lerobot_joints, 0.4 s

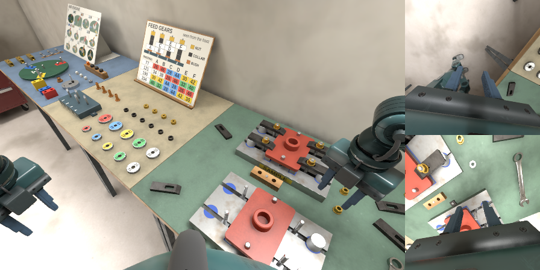R joints 80 81 -87 132 -95 86 -69, 324 -310 1010, 0 0 -100, -87 -50 0, 45. L joints 81 84 -87 135 -95 86 -68, 305 316 1012, 0 0 -100, 88 -48 0, 45. Torso joints 474. Base. Camera 112 -4 1406, 72 -4 -69, -5 -100 0
{"right_j1.pos": 80.4, "right_j2.pos": 80.5, "right_j3.pos": -86.7, "right_j4.pos": 131.5, "right_j5.pos": -95.4, "right_j6.pos": 86.2, "right_j7.pos": -68.9, "right_grip.pos": 41, "left_j1.pos": 81.1, "left_j2.pos": 84.4, "left_j3.pos": -87.5, "left_j4.pos": 135.1, "left_j5.pos": -95.3, "left_j6.pos": 86.0, "left_j7.pos": -67.8, "left_grip.pos": 40, "t1.pos": 473.9, "forward.pos": 0.0, "left.pos": 0.0, "turn_left.pos": 0.0}

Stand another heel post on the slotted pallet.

{"right_j1.pos": 76.6, "right_j2.pos": 84.8, "right_j3.pos": -87.1, "right_j4.pos": 117.8, "right_j5.pos": -95.9, "right_j6.pos": 81.2, "right_j7.pos": -71.1, "right_grip.pos": 41, "left_j1.pos": 81.1, "left_j2.pos": 84.3, "left_j3.pos": -87.5, "left_j4.pos": 135.1, "left_j5.pos": -95.3, "left_j6.pos": 86.0, "left_j7.pos": -67.8, "left_grip.pos": 40, "t1.pos": 473.9, "forward.pos": 0.0, "left.pos": -0.1, "turn_left.pos": 0.0}
